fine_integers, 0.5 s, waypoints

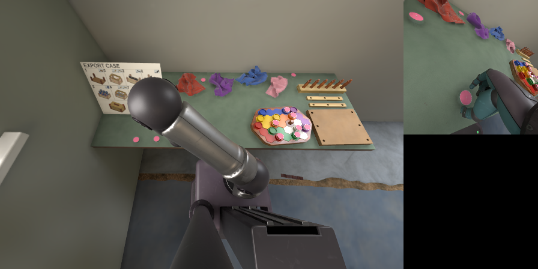R 333 211 31, 0 0 -100, 82 -57 0, 30, tips 15 15 124, 15 78 126, 6 44 74, -10 41 66, -21 39 59. Base. Camera 1 156 797, 41 0 -91, 0 -100 0
33341,21127,3122,-27852,-14530,-28,3044,1517,1519,12443,1498,7772,12587,644,4354,7443,-1020,4050,6562,-2149,3913,5934,0,0,0

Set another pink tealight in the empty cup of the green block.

33417,21132,1826,-27847,-14528,-47,2912,1525,1776,12443,1496,7463,12587,645,4355,7454,-1024,4049,6576,-2099,3927,5882,0,-8,0
